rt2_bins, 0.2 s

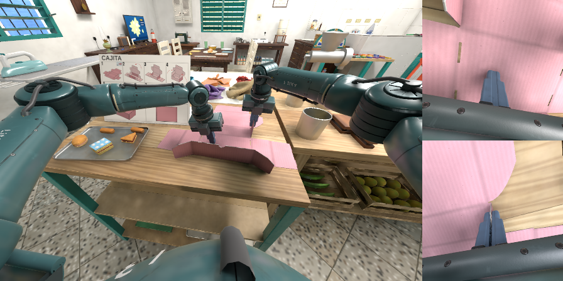R 640 -104 863, 15 -1 -99, -9 -100 0, 1. L 536 58 835, 17 -21 -96, -13 -97 19, 0. Base. Camera 110 11 1191, 76 9 -64, 12 -99 0

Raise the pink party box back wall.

0 124 128 131 129 129 126 248 128 128 128 128 128 128 255 128 128 128
